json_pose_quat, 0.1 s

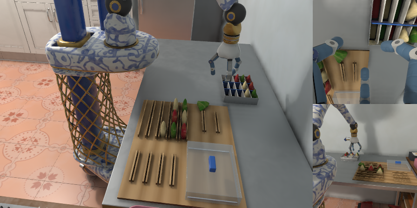R 530 -120 124, 4 0 -100, 90 -44 3, 70, tips 0 -50 147, 34 19 142, -34 20 142. Base. Camera 354 -1044 629, -10 80 -60, 99 13 2
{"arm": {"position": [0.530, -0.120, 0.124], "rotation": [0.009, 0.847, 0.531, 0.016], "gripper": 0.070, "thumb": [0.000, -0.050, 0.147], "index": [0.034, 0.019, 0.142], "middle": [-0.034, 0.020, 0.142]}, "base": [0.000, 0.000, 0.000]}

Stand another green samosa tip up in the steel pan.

{"arm": {"position": [0.517, -0.132, 0.122], "rotation": [0.008, 0.888, 0.459, 0.011], "gripper": 0.060, "thumb": [0.000, -0.040, 0.142], "index": [0.030, 0.017, 0.136], "middle": [-0.030, 0.018, 0.136]}}
